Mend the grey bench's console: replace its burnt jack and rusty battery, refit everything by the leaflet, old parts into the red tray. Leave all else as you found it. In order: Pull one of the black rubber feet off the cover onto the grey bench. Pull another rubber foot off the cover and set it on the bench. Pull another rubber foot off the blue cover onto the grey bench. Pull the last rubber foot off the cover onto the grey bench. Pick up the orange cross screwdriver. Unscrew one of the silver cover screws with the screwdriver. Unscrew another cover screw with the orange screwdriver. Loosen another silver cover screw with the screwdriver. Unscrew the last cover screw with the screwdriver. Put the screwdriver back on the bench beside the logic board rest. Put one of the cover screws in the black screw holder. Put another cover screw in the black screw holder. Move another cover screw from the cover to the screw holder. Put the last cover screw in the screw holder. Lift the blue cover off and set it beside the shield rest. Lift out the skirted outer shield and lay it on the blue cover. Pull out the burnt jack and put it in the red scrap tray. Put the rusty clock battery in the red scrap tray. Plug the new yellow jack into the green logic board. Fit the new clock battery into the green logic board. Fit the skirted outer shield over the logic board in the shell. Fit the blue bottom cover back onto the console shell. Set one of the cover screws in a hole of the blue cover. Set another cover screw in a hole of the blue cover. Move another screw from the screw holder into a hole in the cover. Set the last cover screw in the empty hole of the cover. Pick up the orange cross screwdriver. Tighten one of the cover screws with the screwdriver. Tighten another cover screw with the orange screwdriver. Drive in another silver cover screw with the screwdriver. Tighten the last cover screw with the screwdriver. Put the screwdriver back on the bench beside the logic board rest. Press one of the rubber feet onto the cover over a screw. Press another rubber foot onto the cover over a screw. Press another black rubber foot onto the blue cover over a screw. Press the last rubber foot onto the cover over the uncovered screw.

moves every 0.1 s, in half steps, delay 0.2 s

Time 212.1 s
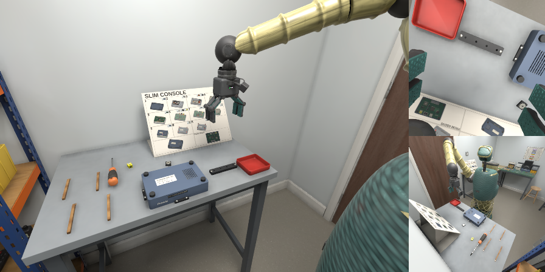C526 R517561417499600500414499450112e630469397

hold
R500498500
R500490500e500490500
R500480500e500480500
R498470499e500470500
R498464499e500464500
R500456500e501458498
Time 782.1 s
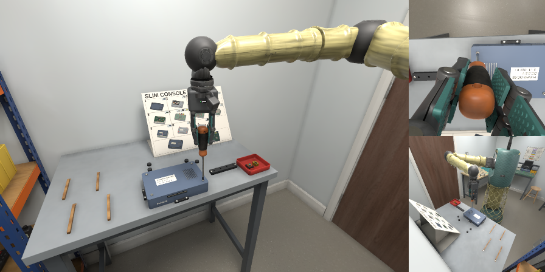C526 R497563383501600501400501509030e614497404

R503508499500606500500e504502500
R503508499500606500500e504504500
R503508499500608500500e503498499
R501508498500608500500e503496499
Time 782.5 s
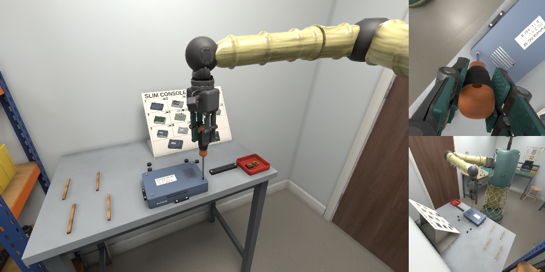C526 R498563383501600500435501576030e615497404

R502508496500606500500e503500499
R502508496500606500500e503500499
R501508498500606500500e503498499
R499508497500606500500e498496499
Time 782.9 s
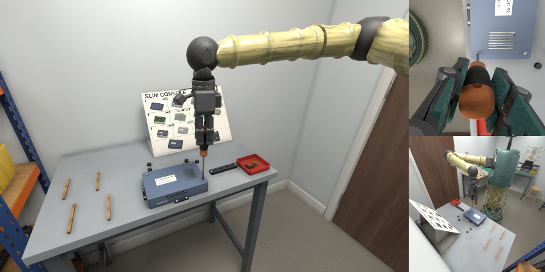C526 R498563382501600499508501600030e615496403

R499508497500608500500e498498499
R499508497502608501500e498498499
R499508497502608501500e498498499
R498508499500608500500e498494499
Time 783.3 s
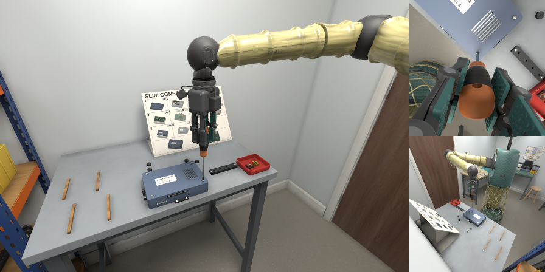C526 R498563382500600499575501566030e616495403

R498508499500608500500e498496499
R498508499500608500500e498496499
R498508499500610500500e498494499
R497508501500612500500e496496500
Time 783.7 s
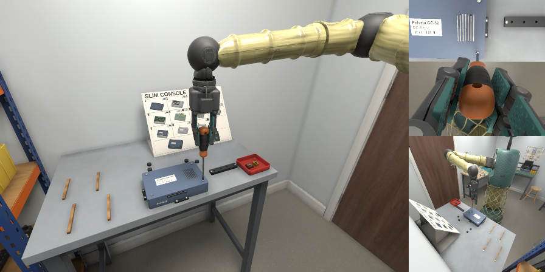C526 R498563382499600500600501496030e616493403

R497508501500604500500e496498500
R497508501500568500500
R500508500500530500500
R500508500
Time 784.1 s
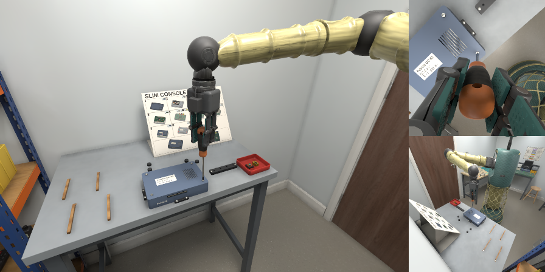C526 R497563382498600500578501437030e615492403

hold
R500508500498506499500
R500506500498494499500
R500504500500482500500
R500496500500478500500
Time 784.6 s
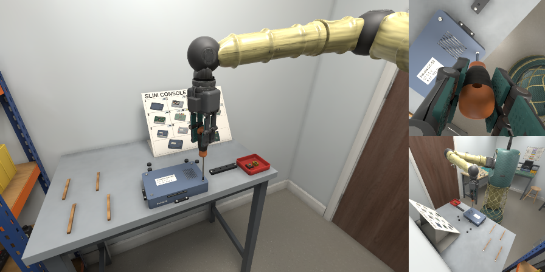C526 R497563382498600500577501436030e615492403

R500488500500482500500
R500484500500490500500
R498484499500494500500
R496478498498482499500
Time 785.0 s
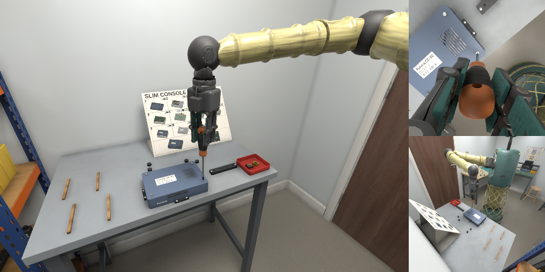C526 R497562382498600500585501448030e616491403

R494472499496462500500
R483474502490438502500e492504502
R472482506487418502500e475510505
R458488511486410501500e450506505
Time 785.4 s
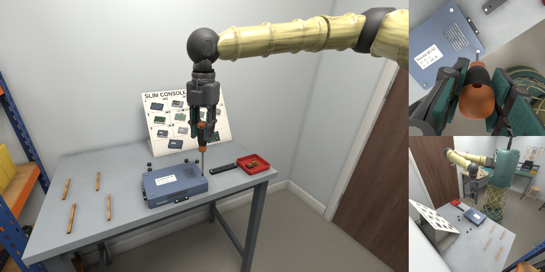C526 R497557382498600497594501466030e615491403

R445490514487410500500e432500505
R432490516487408495500e408500503
R422492520488404493500
R411496523489404492500
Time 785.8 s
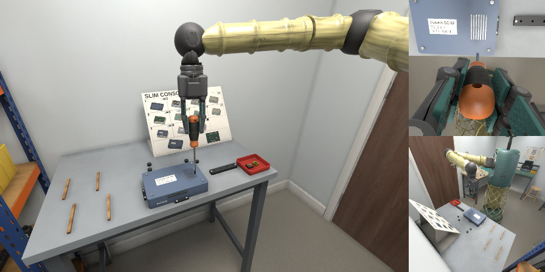C526 R487554385504599487595500532030e600492404

R405498526491404491500
R402500527494404490500e357504476
R396500529497406489500
R396504529499406488500
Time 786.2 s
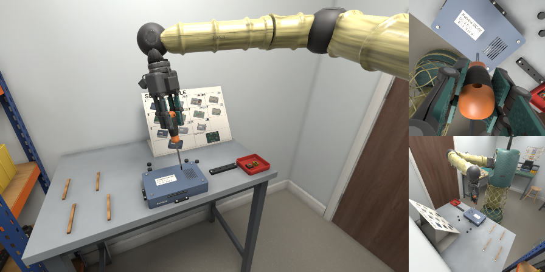C526 R468554390521597487551501586030e571491400

R395504531502406488500
R395506531505406487500
R397508531507406488500
R397512531508404489500
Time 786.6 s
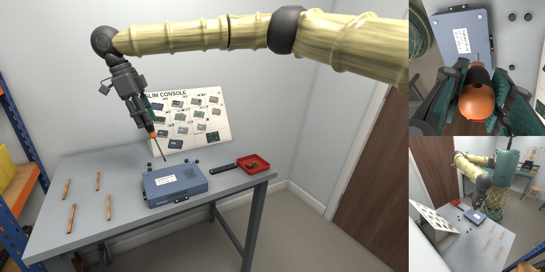C526 R445554397534594504484501599030e542491389

R402514532512400490500
R405516529513398493500
R415518527514398494500
R426522524515398497500e504506505
